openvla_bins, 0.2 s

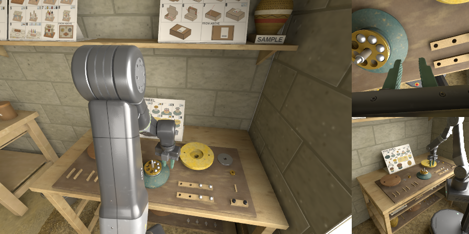R -37 238 725, 0 84 54, 95 17 -26, 28. Base. Camera 730, 0 -84 -54

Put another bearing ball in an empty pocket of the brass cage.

164 143 127 128 140 135 75 128 128 128
